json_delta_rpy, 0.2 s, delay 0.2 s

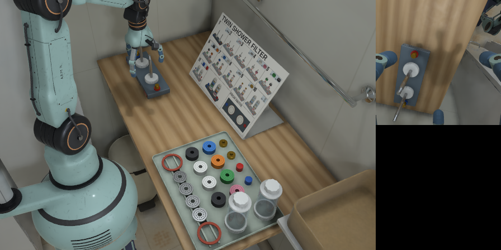R 256 -295 1082, 1 0 -100, 12 99 0, 121, tips 0 -69 147, 59 34 147, -59 34 147. Base. Camera -811 -107 1950, 63 -22 -75, -32 -95 1

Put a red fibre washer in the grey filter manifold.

{"arm": {"position": {"x": -38.5, "y": -1.1, "z": -9.1}, "rotation": {"roll": -0.3, "pitch": 0.2, "yaw": -10.1}, "grip": 0.65, "thumb": {"thumb_x": 0.0, "thumb_y": 6.4, "thumb_z": -0.1}, "index": {"index_x": -6.7, "index_y": -3.4, "index_z": -0.1}, "middle": {"middle_x": 6.7, "middle_y": -3.4, "middle_z": -0.2}}}
